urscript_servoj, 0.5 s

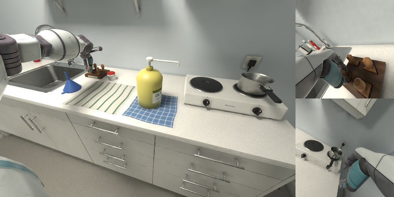R joints 138 65 -76 118 77 -78 45, 701 -256 1216, 17 3 -99, 97 16 17, 39, tips 21 28 153, 30 88 155, 6 88 154. L joints -31 111 47 54 72 -60 62, 729 947 964, -1 7 -100, -34 -94 -6, 8, tips 21 -45 153, 30 -73 154, 6 -72 154. Torso joints 367. Base. Head 34 36. Camera 230 49 1332, 67 45 -59, 55 -83 0
servoj([2.4007, 1.1283, -1.3195, 2.0545, 1.3380, -1.3671, 0.7874]) # right
rq_move(170) # right
set_thumb([0.021, 0.028, 0.153]) # right
set_index([0.030, 0.088, 0.155]) # right
set_middle([0.006, 0.088, 0.154]) # right
servoj([-0.5480, 1.9415, 0.8157, 0.9380, 1.2528, -1.0409, 1.0874]) # left
rq_move(238) # left
set_thumb([0.021, -0.045, 0.153]) # left
set_index([0.030, -0.073, 0.154]) # left
set_middle([0.006, -0.072, 0.154]) # left
set_torso([0.367])
set_base([0.000, 0.000, 0.0000])
set_head([0.5866, 0.6256])

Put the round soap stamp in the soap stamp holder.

set_middle([0.006, 0.089, 0.154]) # right
servoj([-0.5495, 1.9477, 0.8160, 0.9349, 1.2560, -1.0424, 1.0892]) # left
rq_move(209) # left
set_thumb([0.021, -0.035, 0.153]) # left
set_index([0.030, -0.083, 0.154]) # left
set_middle([0.006, -0.081, 0.154]) # left
set_base([0.000, 0.000, 0.0001])
